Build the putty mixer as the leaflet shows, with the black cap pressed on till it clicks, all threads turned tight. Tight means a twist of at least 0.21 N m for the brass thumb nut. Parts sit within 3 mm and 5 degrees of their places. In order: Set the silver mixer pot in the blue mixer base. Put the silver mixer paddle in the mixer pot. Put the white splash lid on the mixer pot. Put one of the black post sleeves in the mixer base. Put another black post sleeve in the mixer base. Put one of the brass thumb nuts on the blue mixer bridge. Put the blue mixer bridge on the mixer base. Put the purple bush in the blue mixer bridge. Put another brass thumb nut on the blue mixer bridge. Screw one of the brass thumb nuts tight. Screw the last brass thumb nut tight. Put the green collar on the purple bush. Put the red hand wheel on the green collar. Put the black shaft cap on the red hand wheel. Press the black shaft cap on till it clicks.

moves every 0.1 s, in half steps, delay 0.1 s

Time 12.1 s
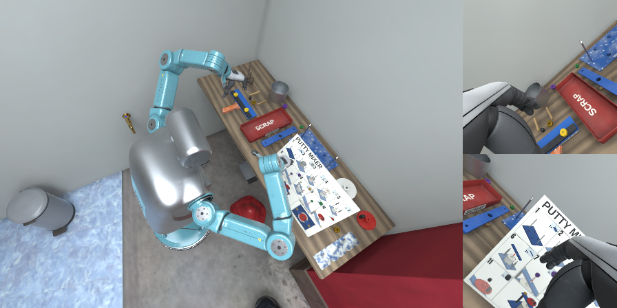C562 R564717350500600500586500551096t515488623i521606624m504606625e554697271 L515693441500600500414500449096t515512623i521394624m504394625e440677466

hold
R498492499e504506506 L498492499e511508505
R496476498e510510516 L496476498e529514509
R496460498501500498500e509504524 L496460498501500498500e539508507
R498452499e506494525 L498452499e538498499
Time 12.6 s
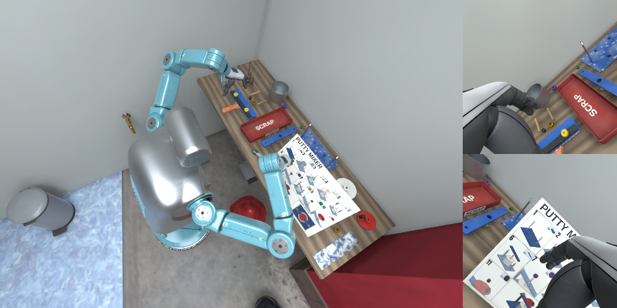C562 R563714350500600500586500551096t515488623i521606624m504606625e555698272 L515689441500600500414500449096t515512623i521394624m504394625e442678466

R500454500500500500500e504492526 L500454500e538496493
R504464502e504498526 L504464502499500502500e539500491
R505480502e503506523 L505480502e532506492
R504494502499500502500e504514520 L504494502e521506498
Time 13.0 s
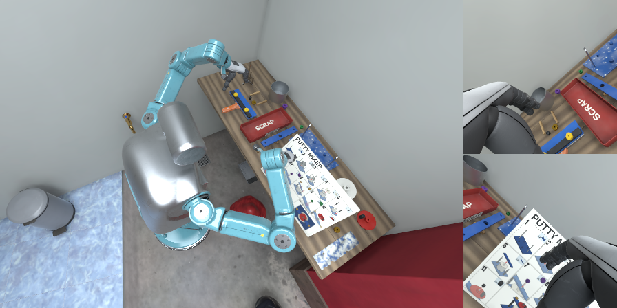C562 R564705350500600501586499551096t515488623i521606624m504606625e556697277 L515680441500600500414500449096t515512623i521394624m504394625e450678466

hold
hold
hold
hold
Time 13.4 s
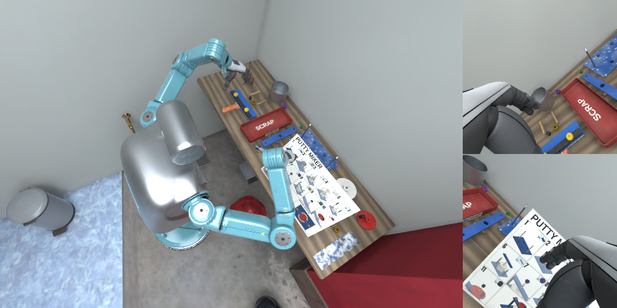C562 R564705350499600500586500551096t515488623i521606624m504606625e557699280 L516680441500600500414500449096t515512623i521394624m504394625e452679465

hold
B503505492
B509513477
B517523461
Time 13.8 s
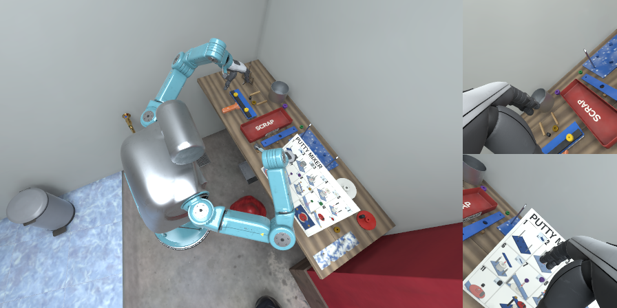C562 R564705349500600500587500549096t515488623i521606624m504606625e556699279 L517680441500600500413500451096t515512623i521394624m504394625e453679466

B523531447
B527537438
B529539433
B529538433
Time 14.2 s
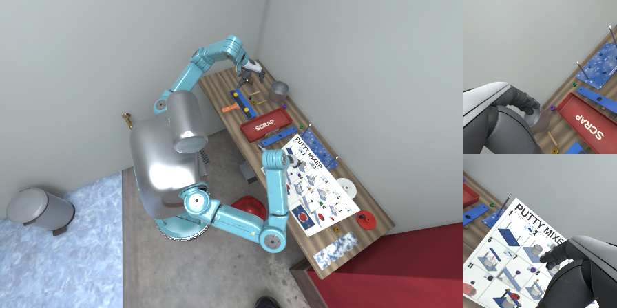C562 R567705345500600500594500534096t515488623i521606624m504606625e548699277 L535680443500600500406500466096t515512623i521394624m504394625e474679477

B527535438
B522530448
L498500498500500500500 B516522462
B509512479
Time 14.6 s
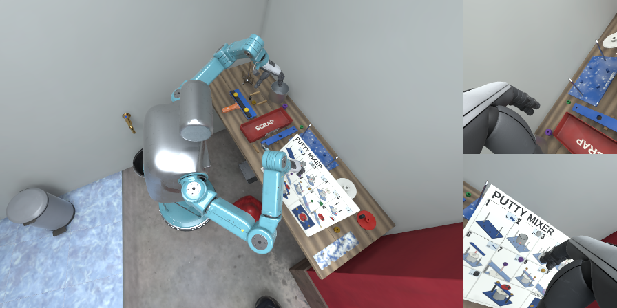C562 R569705339500600500598500517096t515488623i521606624m504606625e538699276 L555680442500600500401500483096t515512623i521394624m504394625e502679486

L498498498
hold
hold
hold
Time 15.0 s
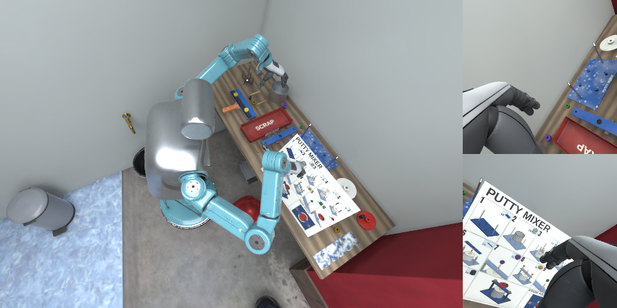C562 R569705338500600501599500515096t515488623i521606624m504606625e536699276 L558680441500600500401500485096t515512623i521394624m504394625e508679487

hold
hold
hold
L505516518500500498500t500496501i500505501m500505500e481504521
L514534539500500494500t500490501i500510501m500511500e462508540
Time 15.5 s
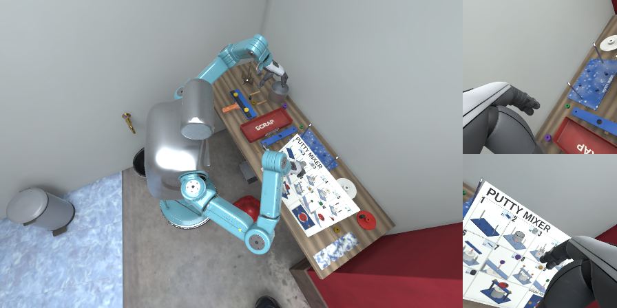C562 R569705338500600500599500515096t515488623i521606624m504606625e536699276 L558680441500600500401500485096t515512623i521394624m504394625e508679487

L519550561500500490500t500489501i500512501m500512500e456532554
L523562573503500488500t500487500i500512500m500512500e455550556
L526570581503500488500t500488500i500511500m500512500e449562556
L528572583503500488500t500488500i500511500m500512500e446556550
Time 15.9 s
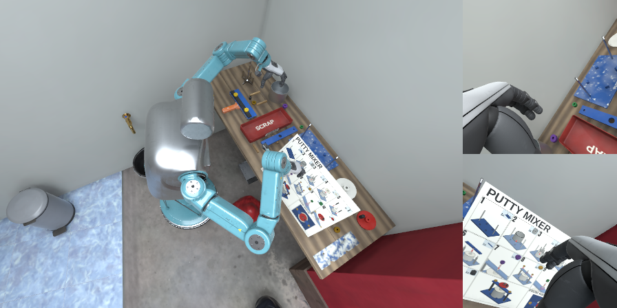C562 R569705338500600500599500515096t515488623i521606624m504606625e536699276 L562690452506600501401506485079t515500624i521407626m504406625e500685497

L528572585503500488500t500487500i500511500m500512500
L526570583503500486500t500488500i500512500m500512500
L528572583501500486500t500496500i500503500m500501500
L528572583501500488500t501479496i500514497m500507498
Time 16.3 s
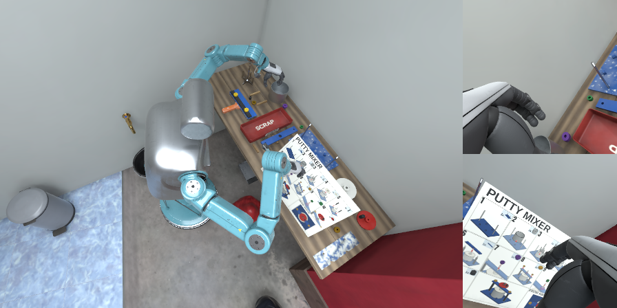C562 R569705338500600501599500515096t515488623i521606624m504606625e536699276 L568704470515599502402515485049t515485624i521422626m504421625e488697506

L528572585503500488500t500499500i500503500m500504500
L528572585503500486500t500499500i500502500m500502500
L528572583503500486500t501484496i500511498m500507499
L526572583503500488500t500502500i500499500m500501500
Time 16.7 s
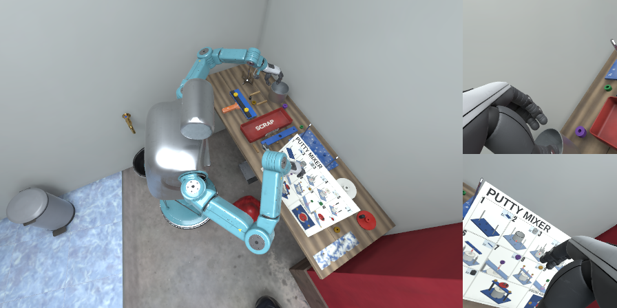C562 R569705338500600501599500515096t515488623i521606624m504606625e536699276 L574719487523597503404524486036t516478624i521428625m504426625e477704511

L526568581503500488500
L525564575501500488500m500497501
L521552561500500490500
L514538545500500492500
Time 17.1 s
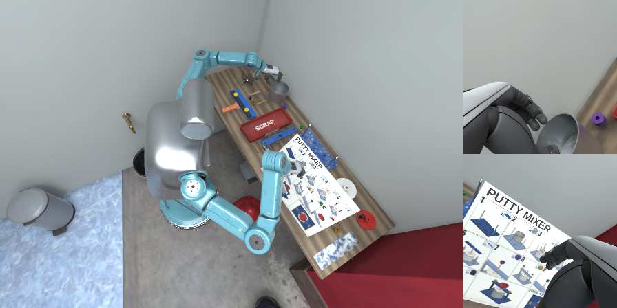C562 R569705338500600501599500515096t515488623i521606624m504606625e536699276 L580734504531595505406532486035t516478624i521428625m504427625e472709512

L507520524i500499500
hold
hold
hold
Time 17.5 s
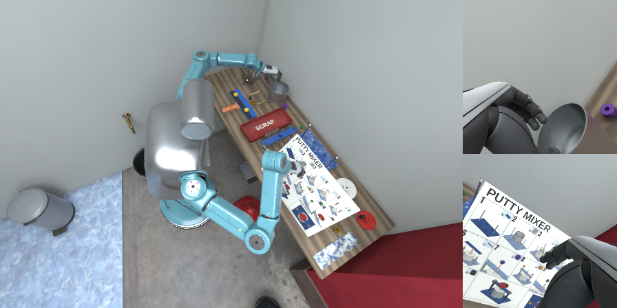C562 R569705338500600500599500515096t515488623i521606624m504606625e536699276 L582739510535594505407535486038t515479624i521427625m504427625e471710512

hold
L499506514
L497512528
L494516536
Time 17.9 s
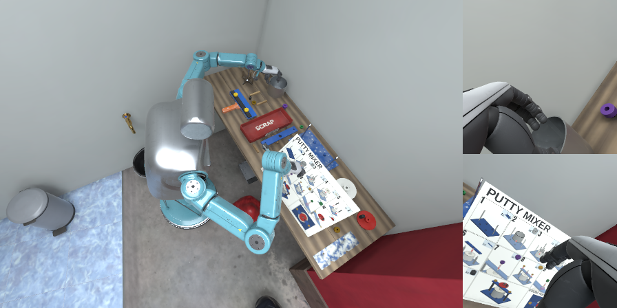C562 R569705338500600500599500515096t515488623i521606624m504606625e536699276 L582739511535594505407535486038t515479624i521427625m504427625e471710512

L495514530502500498500
L497510518
hold
hold
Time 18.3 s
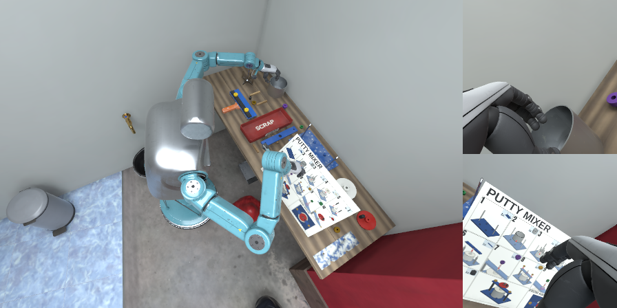C562 R569705338500600500599500515096t515488623i521606624m504606625e536699276 L581742517535593505408536487038t515479624i521427625m504427625e469711512

hold
L500518508t500496500i500504500m500504500
L497538516498500502500t501488498i500508499m500504499
L497556516t500499500i500501500m500502500
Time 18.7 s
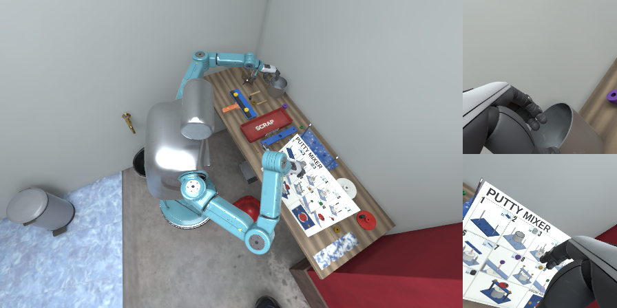C562 R569705338500600500599500515096t515488623i521606624m504606625e536699276 L581744518535593505407536487035t516478624i521429625m504428625e469711512

L500560508t500495499i500503499m500502499
L500554502t501480494i499514496m500508498e502506500
L500542500t500498500i500502500m500501500
L500522502t501487497i500509498m500505499
